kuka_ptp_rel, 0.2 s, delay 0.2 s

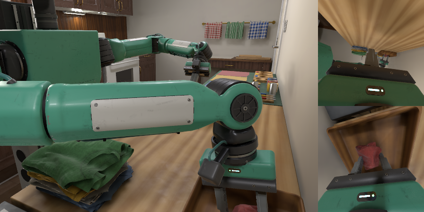R joints 89 33 -89 69 -98 80 -53, 773 -244 47, 20 0 -98, -98 0 -20, 50. L joints 109 79 -111 109 -40 66 -73, 500 318 134, 0 -77 -64, 100 1 0, 0. Torso joints 504. Base. Camera 773 -576 352, -41 85 -32, 90 43 -1

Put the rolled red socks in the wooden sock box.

R: PTP_REL {A1 -0.06, A2 -0.08, A3 0.14, A4 -0.38, A5 0.66, A6 0.63, A7 -0.32}
R: GRIP(54.4)
L: GRIP(0.3)
